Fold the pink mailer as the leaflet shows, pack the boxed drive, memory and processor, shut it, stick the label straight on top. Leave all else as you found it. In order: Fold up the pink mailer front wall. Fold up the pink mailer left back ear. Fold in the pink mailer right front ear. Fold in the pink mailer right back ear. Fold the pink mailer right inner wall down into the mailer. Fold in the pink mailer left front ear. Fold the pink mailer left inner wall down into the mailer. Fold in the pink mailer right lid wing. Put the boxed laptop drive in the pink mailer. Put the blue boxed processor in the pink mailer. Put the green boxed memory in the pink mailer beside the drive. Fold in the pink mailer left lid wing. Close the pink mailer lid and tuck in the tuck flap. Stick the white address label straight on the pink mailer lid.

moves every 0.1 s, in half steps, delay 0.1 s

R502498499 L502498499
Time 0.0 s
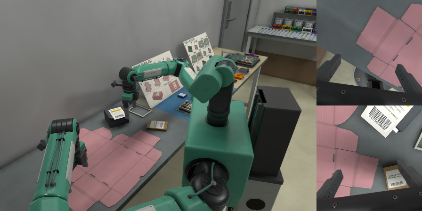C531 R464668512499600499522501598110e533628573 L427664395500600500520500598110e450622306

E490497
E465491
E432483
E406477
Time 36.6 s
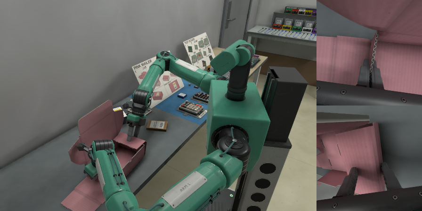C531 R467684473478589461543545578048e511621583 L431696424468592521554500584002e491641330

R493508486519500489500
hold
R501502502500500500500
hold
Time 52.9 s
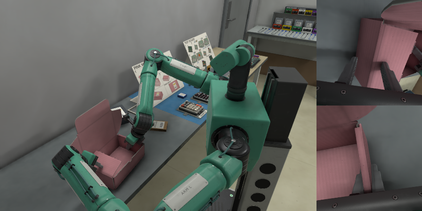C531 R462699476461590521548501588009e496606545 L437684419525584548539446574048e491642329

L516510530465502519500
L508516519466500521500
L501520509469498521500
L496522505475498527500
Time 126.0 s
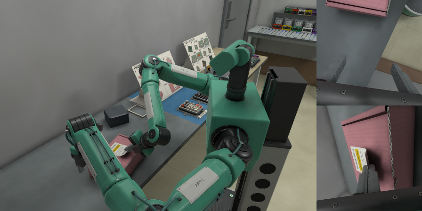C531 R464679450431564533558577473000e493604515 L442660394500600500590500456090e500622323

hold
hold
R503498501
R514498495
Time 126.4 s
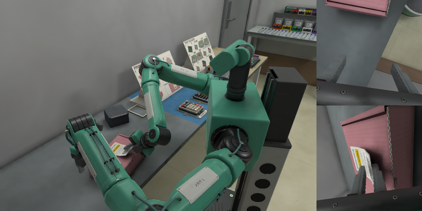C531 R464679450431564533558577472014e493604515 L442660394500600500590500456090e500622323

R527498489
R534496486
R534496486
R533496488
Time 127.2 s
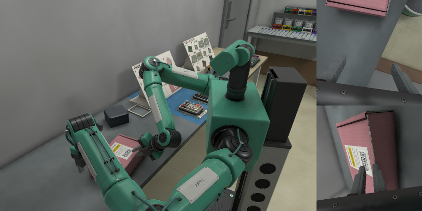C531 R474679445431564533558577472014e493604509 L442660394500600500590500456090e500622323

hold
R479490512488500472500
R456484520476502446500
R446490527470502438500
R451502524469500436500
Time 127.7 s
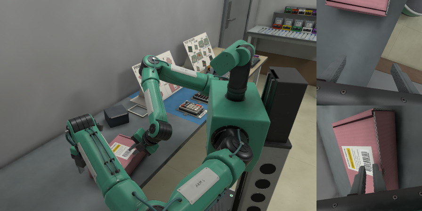C531 R469677447446579527572561466014e492607521 L442660394500600500590500456090e499622323

R454510521469500436500
R460514520471500442500
R477520513479500461500
R494526506489500481500
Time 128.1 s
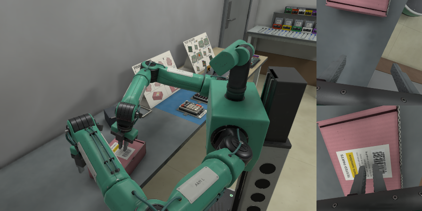C531 R458679452489599506589513457014e490621538 L442660394500600500590500456090e500622323

R504526499
R503520501500500500500
R503516501
hold
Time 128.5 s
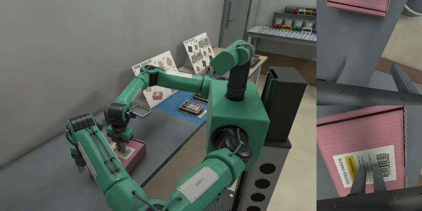C531 R457683453497600501590503457014e489626539 L442660394500600500590500456090e500622323

hold
hold
R504498502502500499540
R503482501502500499540
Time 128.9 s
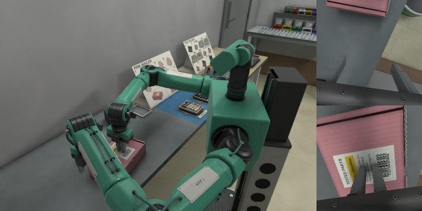C531 R457683453497600501590503457014e489626539 L442660394500600500590500456090e500622323

R501480502500500500540
R504488502500500500525
R504496502
R503502501
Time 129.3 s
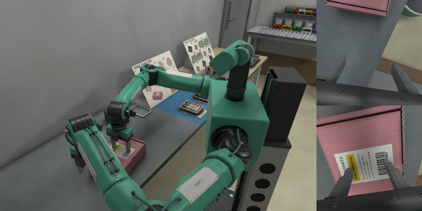C531 R457681453498600501590502457076e489625539 L442660394500600500590500456090e500622323

R503512501
R503518501
R501518502
R502518503
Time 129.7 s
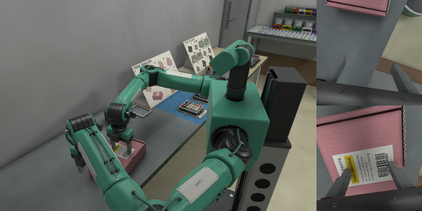C531 R458683453498600502590502457075e489626539 L442660394500600500590500456090e500622323

R502518503
hold
hold
hold
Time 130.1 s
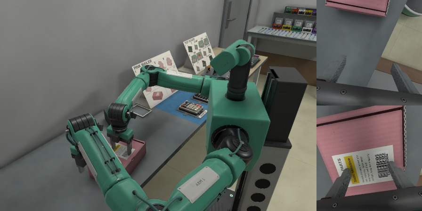C531 R458683453497600501590503457075e489626539 L442660394500600500590500456090e500622323

R503500501
R503484501
R509466506
R521454517
R537452533
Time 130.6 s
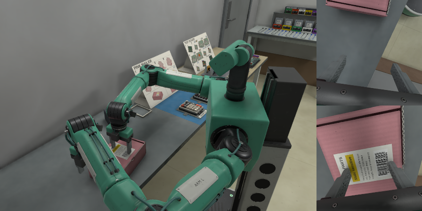C531 R458680453498600502590502457076e490624539 L441661394500600500590500456090e500622323

R550454549
R558454557
R564454558
R557458553500500500500
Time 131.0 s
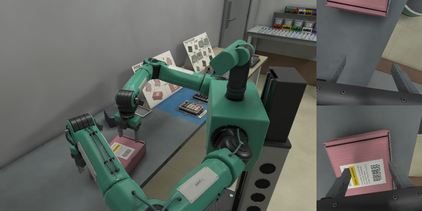C531 R468670462498600501590503457076e493619550 L442660394500600500590500456090e500622323

R546464544e524478546
R537474533
R526482524
R515490514
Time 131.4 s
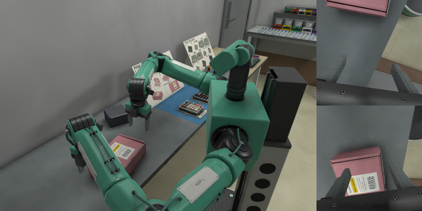C531 R478662472497600501590503457076e499614561 L442660394500600500590500456090e500622323

hold
hold
R503498501
hold
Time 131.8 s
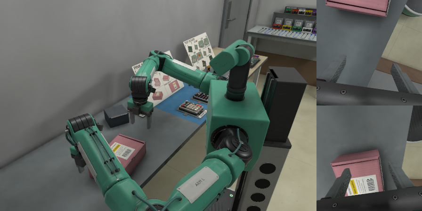C531 R480661473498600501590503457076e500613563 L442660394500600500590500456090e500622323

hold
hold
hold
hold
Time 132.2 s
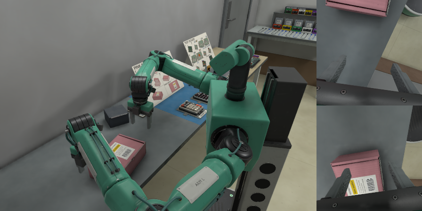C531 R480661473498600501590503457076e500613563 L442660394500600500590500456090e500622323

hold
hold
hold
hold
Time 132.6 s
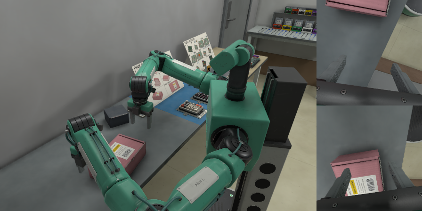C531 R480661473498600501590503457076e500613563 L442660394500600500590500456090e500622323

done
